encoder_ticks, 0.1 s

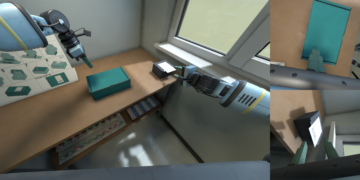R joints 91 60 -72 106 -164 33 -29, 669 -285 99, 91 24 -35, 33 14 94, 44. L joints 139 34 -109 67 -63 76 -35, 655 229 167, 11 -25 -96, -90 -43 1, 0. Torso joints 356. Base. Head -2 49. Camera 209 -3 454, 66 -3 -75, -4 -100 0
3079,2735,1231,3260,186,2427,1720,44,3627,2429,808,2810,1326,2908,1645,0,356,0,0,2048,2022,2601

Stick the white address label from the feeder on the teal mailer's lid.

3039,2690,1281,3206,200,2416,1668,28,3627,2430,807,2812,1326,2907,1646,0,357,0,0,2048,2023,2601
